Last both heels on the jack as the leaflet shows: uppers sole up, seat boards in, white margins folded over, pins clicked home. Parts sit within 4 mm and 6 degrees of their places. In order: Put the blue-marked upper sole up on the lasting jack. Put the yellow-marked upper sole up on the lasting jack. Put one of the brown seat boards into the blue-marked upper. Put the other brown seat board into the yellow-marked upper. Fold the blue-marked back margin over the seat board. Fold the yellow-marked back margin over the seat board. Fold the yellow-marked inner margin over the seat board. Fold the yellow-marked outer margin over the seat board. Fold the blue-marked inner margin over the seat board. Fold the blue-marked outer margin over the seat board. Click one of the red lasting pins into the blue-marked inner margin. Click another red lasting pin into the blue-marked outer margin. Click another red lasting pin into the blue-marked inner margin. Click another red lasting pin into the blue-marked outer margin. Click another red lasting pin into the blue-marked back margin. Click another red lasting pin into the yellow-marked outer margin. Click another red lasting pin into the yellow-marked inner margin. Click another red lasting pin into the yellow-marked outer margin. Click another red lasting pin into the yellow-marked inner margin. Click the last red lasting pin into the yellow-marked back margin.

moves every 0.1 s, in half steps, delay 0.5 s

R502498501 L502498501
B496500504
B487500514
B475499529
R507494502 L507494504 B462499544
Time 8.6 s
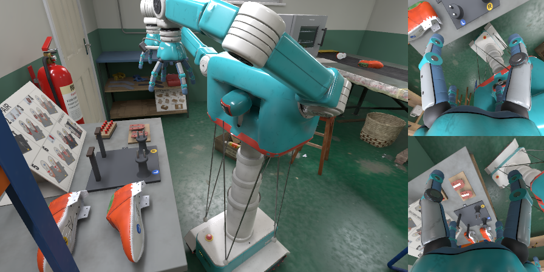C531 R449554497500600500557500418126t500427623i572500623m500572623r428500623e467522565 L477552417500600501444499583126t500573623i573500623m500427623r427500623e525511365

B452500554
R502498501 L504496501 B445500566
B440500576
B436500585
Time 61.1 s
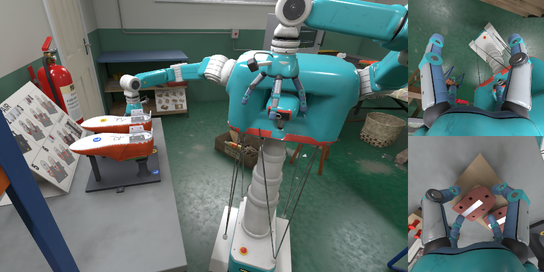C531 R421626484501600499528499404068t500460623i542500623m500541623r458500623e470573539 L547552381500600500404500528126t500573623i573500623m500427623r427500623e617510370

Ri490500498r510500498
hold
hold
R500466500
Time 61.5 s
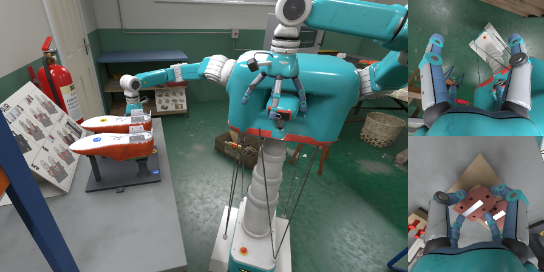C531 R421626484501600499528499404049t500469624i541500623m500531623r459500624e470573539 L547552381500600500404500528126t500573623i573500623m500427623r427500623e617510370

R499432498
R501404489501502502500
R504390478
R509386458t500501500
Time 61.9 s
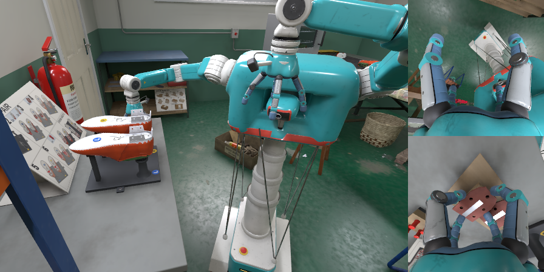C531 R421626484501600499528499404049t500468622i540500623m500530622r460500623e470573539 L547552381500600500404500528126t500573623i573500623m500427623r427500623e617510370

R512388439499500502500
R516398421
R518410408
R522424397
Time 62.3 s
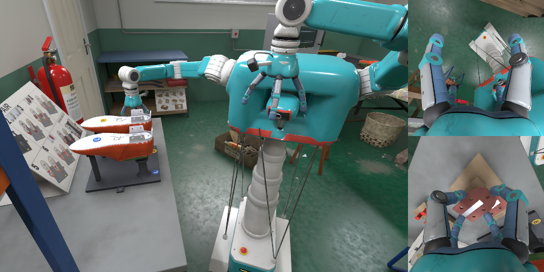C531 R421614483500600499527499404049t500468622i540500623m500530622r460500623e469568539 L547552381500600500404500528126t500573623i573500623m500427623r427500623e617510370

R523436388499502502500
R524450382
R525460379
R526470375498500501500
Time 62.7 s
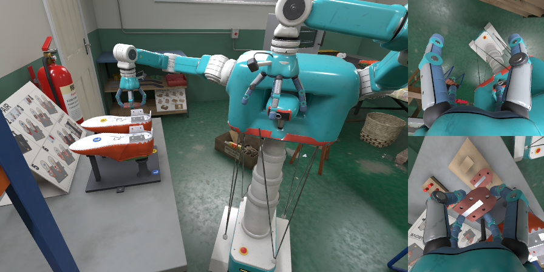C531 R424590470499600499527499404049t500468622i540500623m500530622r460500623e459559532 L547552381500600500404500528126t500573623i573500623m500427623r427500623e617510370

R527480372
R529490372
R530502374499498502500
R527516387
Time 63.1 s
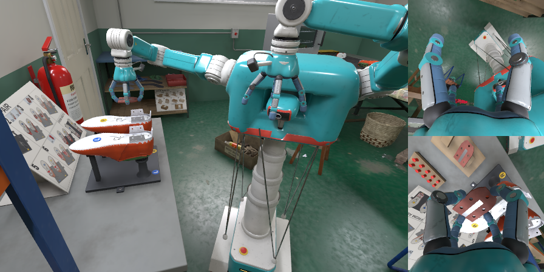C531 R429576446498600499526500403049t500468622i540500623m500530622r460500623e447547514 L547552381500600500404500528126t500573623i573500623m500427623r427500623e617510370

R523526409e520448414
R513532442e517466441
R505528472e510482468
R502518491e505494488
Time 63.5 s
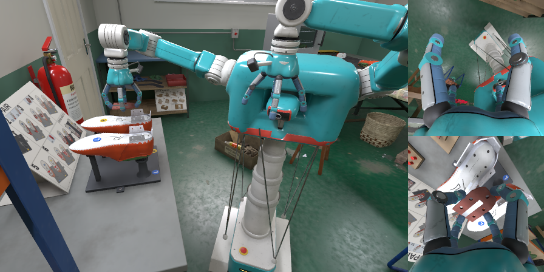C531 R435572419497600500525500403049t500468622i540500623m500530622r460500623e443530492 L547552380500600500404500528126t500573623i573500623m500427623r427500623e617510370

hold
hold
hold
hold
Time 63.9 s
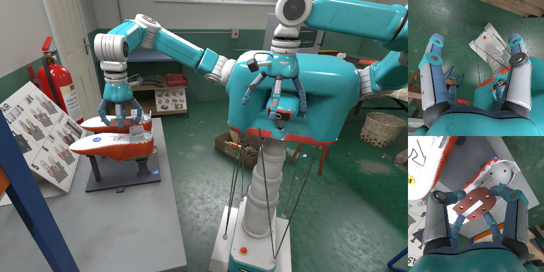C531 R440577399495600499525501403049t500468622i540500623m500530622r460500623e447519473 L547552380500600500404499528126t500573623i573500623m500427623r427500623e617510370

hold
hold
R502502501500498500500
R503506503500496500500
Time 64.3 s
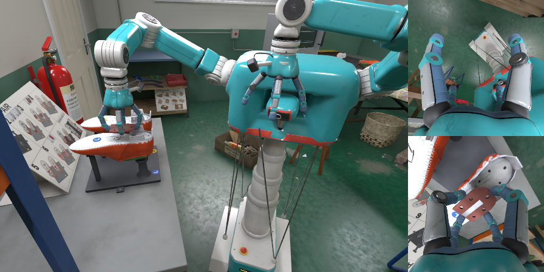C531 R440580398495600499525500403049t500468622i540500623m500530622r460500623e447518471 L547552380500600500404500528126t500573623i573500623m500427623r427500623e617510370

R503506503500494500500
R503506503500494500500
R502512501
R502516501
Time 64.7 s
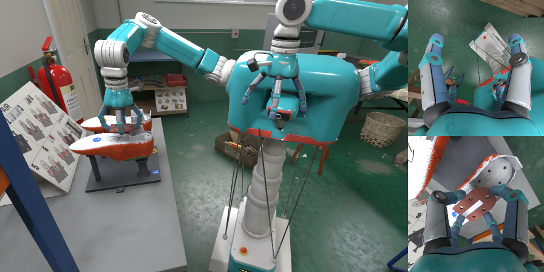C531 R440580398495600499525500403049t500468622i540500623m500530622r460500623e447518471 L547552380500600500404499528126t500573623i573500623m500427623r427500623e617510370

R502516501
R501516502e502494493
R501512502
R502508501500498500500t500501500i493500499m500499500r507500499
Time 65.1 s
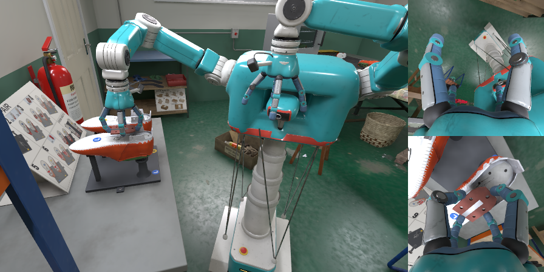C531 R440581398495600499529500404049t500468622i540500623m500530622r460500623e447518471 L547552380500600500404500528126t500573623i573500623m500427623r427500623e617510370

Ri498500500r503500500
Rt500499500i501500500m500501500r499500500
Rt500498500i502500500m500502500r498500500
Rt500496500i503500500m500504500r497500500
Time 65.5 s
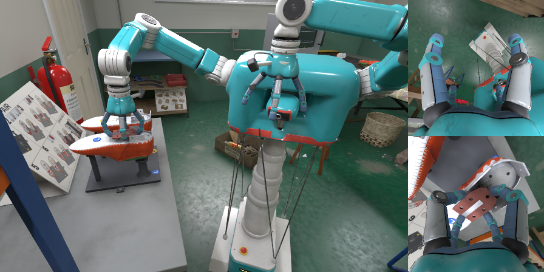C531 R440586398495600499529500404049t500468622i540500623m500530622r460500623e447518471 L547552380500600500404500528126t500573623i573500623m500427623r427500623e617510370

Rt500495500i504500500m500505500r496500500
Rt500487500i510500500m500515501r490500500
Rt500488500i507500500m500514501r493500500
Ri503500500r496500500
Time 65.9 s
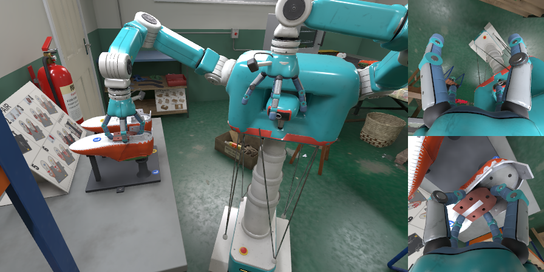C531 R441587398495600499530500405050t500468623i542500623m500531622r459500623e447518470 L547552380500600500404500528126t500573623i573500623m500427623r427500623e617510370

Ri499500500m500505500
R501498502501500498500
R502494501503500489500
R505490503505500480500m500501500
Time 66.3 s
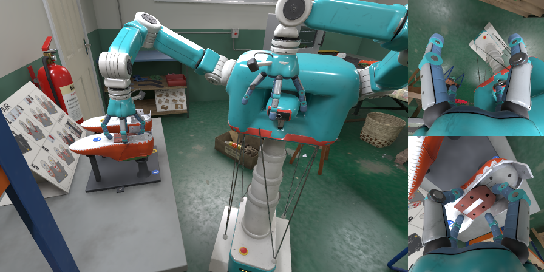C531 R441587398495600499530500405063t500460623i546500623m500537622r454500623e447518470 L547552380500600500404500528126t500573623i573500623m500427623r427500623e617510370

R505490505506500476500e506492484
R505488505508500475500
R505488505508500475500
R505490505506500478500r502500500
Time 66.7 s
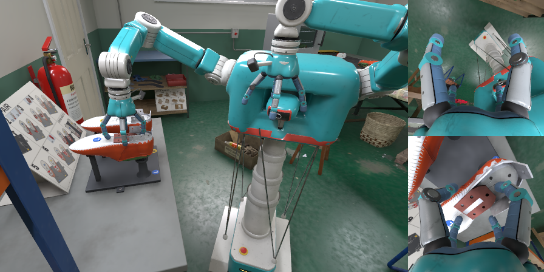C531 R441587398496600499530500405082t500452623i549500623m500548623r450500623e447518470 L547552380500600500404500528126t500573623i573500623m500427623r427500623e617510370

R510494506504500484500
R519496507504500491500
R523498508503500495500
R523498508501500496500e505492503
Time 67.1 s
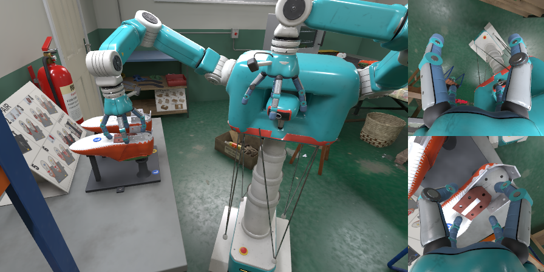C531 R442585398512599504530500405083t500452623i549500623m500548623r450500623e448517467 L547552380500600500404499528126t500573623i573500623m500427623r427500623e617510370

R521500509
R521498507
R521498507
R521500507
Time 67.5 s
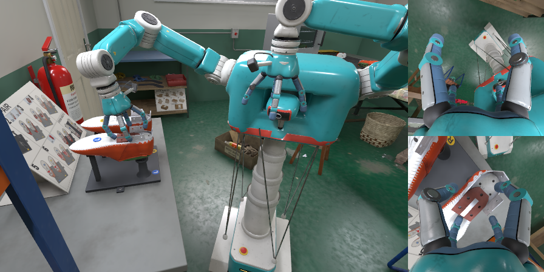C531 R444584399524597507530500405083t500452623i549500623m500548623r451500623e448517465 L547552380500600500404500528126t500573623i573500623m500427623r427500623e617510370

R514498507
R509498504
R505498503
hold
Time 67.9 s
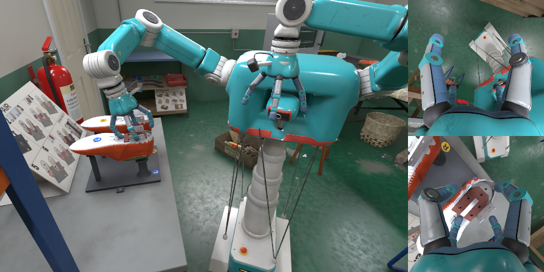C531 R449584401526596508530500405083t500452623i549500623m500548623r451500623e449516467 L547552380500600500404500528126t500573623i573500623m500427623r427500623e617510370

hold
hold
hold
hold
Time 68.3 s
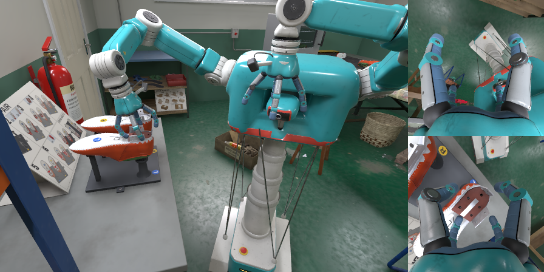C531 R452584402526596508530500404083t500452623i549500623m500548623r451500623e449516468 L547552380500600500404499528126t500573623i573500623m500427623r427500623e617510370

hold
R496470499
R490444501t500498500i501500500m500502500r498500500
R487432506501500502500
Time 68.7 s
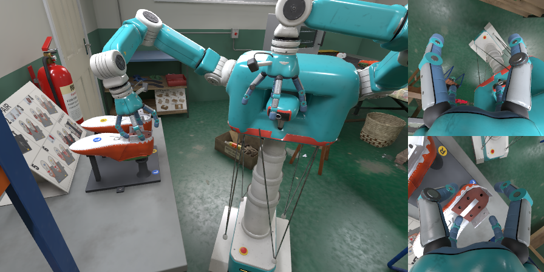C531 R452584402526596508530500405083t500452623i549500623m500548623r451500623e449516468 L547552380500600500404500528126t500573623i573500623m500427623r427500623e617510370

R481434513501502502500r499500500
R453440525499504504500
R423450536500504506500
R398464542500504506500e490514515
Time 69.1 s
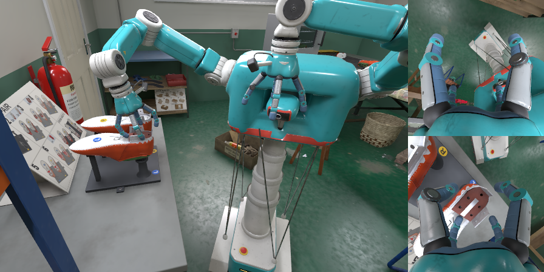C531 R452582402526596508530500404083t500452623i549500623m500548623r451500623e449515468 L547552380500600500404500528126t500573623i573500623m500427623r427500623e617510370

R382478545500504506500e489516507
R379492551498506509500
R386500562498506509500
R416512579498506509500
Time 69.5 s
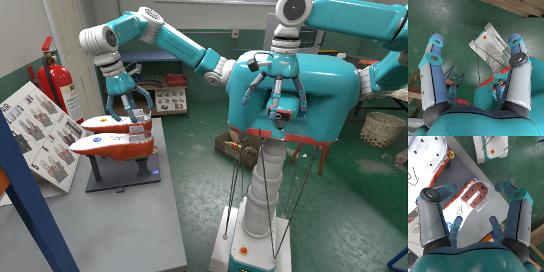C531 R446568404524597507528500404086t500450623i550500623m500550623r450500623e449514472 L547552380500600500404499528126t500573623i573500623m500427623r427500623e617510370

R450522590498506509500
R491532589500504508500
R519536586500504508500e480624601
R537540589499506511500e499618602
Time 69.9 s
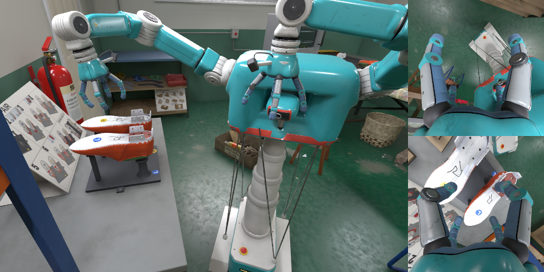C531 R422563414519598505525500403086t500450623i550500623m500550623r450500623e447517474 L547552380500600500404499528126t500573623i573500623m500427623r427500623e617510370

R550548600499508513500e525588615
R560556600499508511500e545556618
R561568595498506509500e558544615
R553584581498506509500
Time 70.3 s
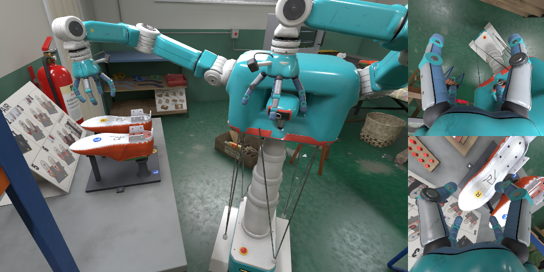C531 R410568432514599503521500402086t500450623i550500623m500550623r450500623e442530489 L547552381500600500404500528126t500573623i573500623m500427623r427500623e617510370

R541600566500506508500
R527604547500504506500e549562551
R514594527499502504500e535552528
R503572512
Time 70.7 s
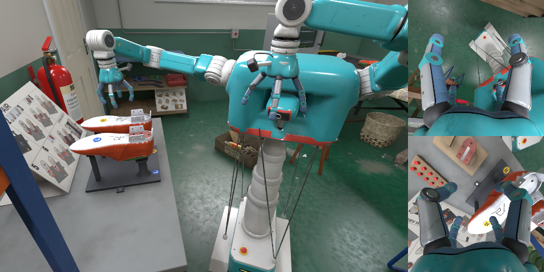C531 R418578449508600502518501402086t500450623i550500623m500550623r450500623e446551513 L547552380500600500404500528126t500573623i573500623m500427623r427500623e617510370

R501546504
R501526502
hold
hold
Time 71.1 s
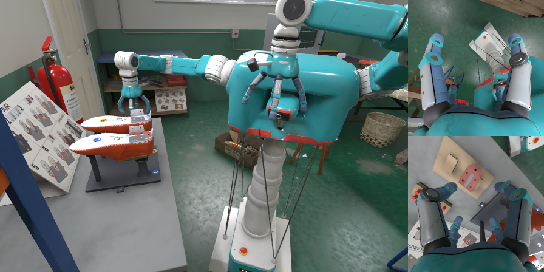C531 R428598465502600501513501401086t500450623i550500623m500550623r450500623e459563531 L547552381500600500404500528126t500573623i573500623m500427623r427500623e617510370

hold
hold
hold
hold
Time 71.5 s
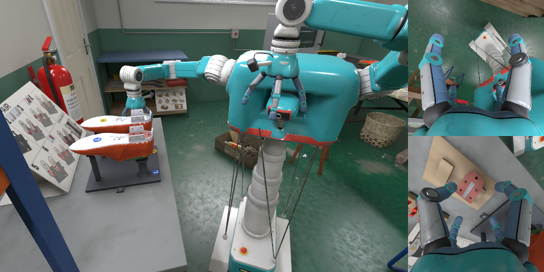C531 R429612467500600500513500401086t500450623i550500623m500550623r450500623e462568533 L547552380500600500404500528126t500573623i573500623m500427623r427500623e617510370

hold
R499516511494494500500t500502500i498500500m500498500r502500500
R497534519485486498500t500506500i493500500m500492500r508500500
R496544522482480496500t500503500i497500500m500497500r503500500
R496544518483480498500t500503500i496500500m500495500r505500500
R498538509487484497500t500500501i501500500m500501500r499500500
R501530502491490498500
